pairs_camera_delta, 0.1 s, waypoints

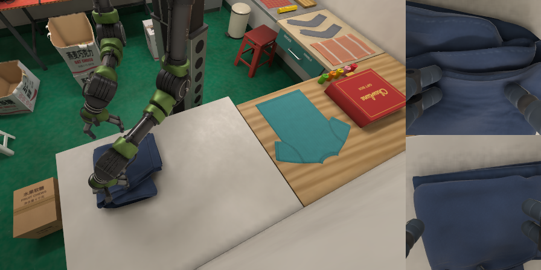R -400 -12 795, -2 54 84, 92 -32 23, 94, tips 0 -57 146, 12 54 147, -12 55 147. L -363 220 783, -5 50 87, -93 30 -22, 60, tips 0 39 146, 12 -38 147, -12 -38 146. Base. Camera 865, 5 -50 -87

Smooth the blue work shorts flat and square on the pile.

R: position x=-5 y=+38 z=+36 rotation rx=-1.5 ry=+0.5 rz=+0.2 grip=-23 thumb thumb_x=+0 thumb_y=+16 thumb_z=+0 index index_x=+0 index_y=-9 index_z=+0 middle middle_x=+0 middle_y=-9 middle_z=+0 | L: position x=+0 y=+1 z=+2 rotation rx=+0.2 ry=-0.4 rz=+0.3 grip=+1 thumb thumb_x=+0 thumb_y=+3 thumb_z=+1 index index_x=+0 index_y=+1 index_z=-1 middle middle_x=+0 middle_y=-1 middle_z=+1 | base forward=-1 left=+0 turn_left=+0.0
